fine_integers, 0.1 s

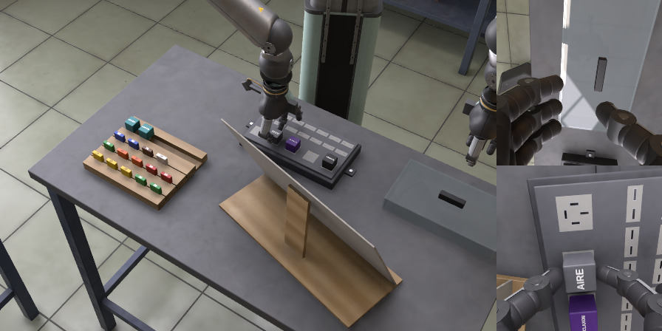R 443 -163 922, -4 1 -100, -89 46 4, 27, tips 0 -22 144, 23 78 144, 0 22 146, -23 78 144. L 587 278 1055, -6 3 -100, 89 -45 -7, 29, tips 0 24 145, 23 -23 147, 0 -23 147, -23 -23 147. Base. Camera 1553 -99 2075, -65 -8 -76, -11 99 -1
44335,-16294,92229,16153,-26617,-437,2652,0,-2203,14376,2303,7810,14442,0,2219,14606,-2303,7811,14442,58736,27789,105547,-26246,-16126,557,2945,0,2421,14479,2303,-2295,14692,0,-2295,14692,-2303,-2295,14691,0,0,0

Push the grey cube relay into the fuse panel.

44352,-16382,93757,16032,-26680,-445,3244,0,-2545,14368,2303,7989,14353,0,2519,14506,-2303,7990,14353,58736,27798,105536,-26241,-16129,553,2977,0,2464,14490,2303,-2330,14701,0,-2330,14700,-2303,-2330,14700,-3,5,1
